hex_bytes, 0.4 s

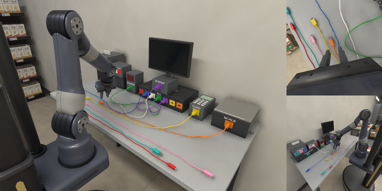R -238 476 981, -24 89 39, 85 0 53, 28. Base. Camera 551, 0 44 90, 100 0 0

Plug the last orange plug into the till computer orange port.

8A879E9828697FB731BF5800800800
